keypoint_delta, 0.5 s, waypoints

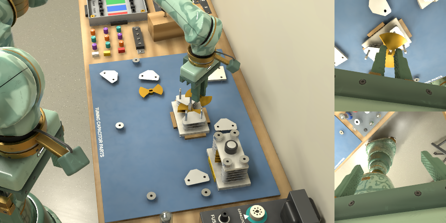R -178 556 362, 0 100 0, -30 0 -95, 110. L 83 873 876, 0 100 0, -64 0 -77, 16. Base. Camera 1864, 0 73 68, 100 0 0

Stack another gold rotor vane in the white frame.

R500500500 L500500506510500513490500488 B500500500
